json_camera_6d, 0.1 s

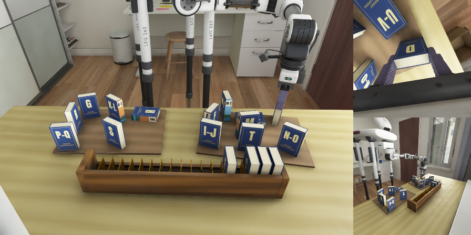R 345 -56 794, 1 81 59, 42 -54 73, 60. Base. Camera 1259, -2 -81 -59
{"arm": {"position": [0.345, -0.056, 0.794], "rotation": [-0.909, -0.238, 0.344, 0.418, -0.540, 0.731], "gripper": 0.060}, "base": [0.000, 0.000, 0.000]}

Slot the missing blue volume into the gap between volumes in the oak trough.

{"arm": {"position": [0.343, -0.063, 0.785], "rotation": [-0.910, -0.235, 0.340, 0.414, -0.540, 0.733], "gripper": 0.053}, "base": [0.000, 0.000, 0.000]}
